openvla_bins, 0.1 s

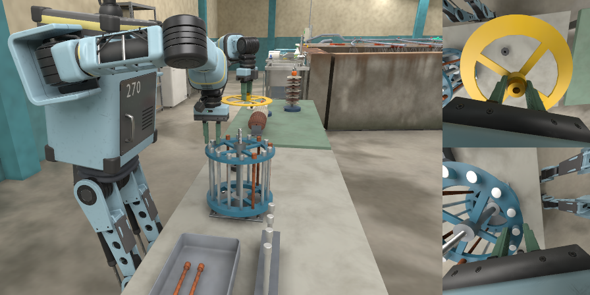R -30 -25 1054, 2 94 34, -98 -5 18, 28. L 108 -218 1322, 0 94 35, 51 -30 81, 37. Base. Camera 571, -1 -94 -34

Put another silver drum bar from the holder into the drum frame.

129 120 126 128 128 128 65 128 128 128 128 128 128 64 128 128 128
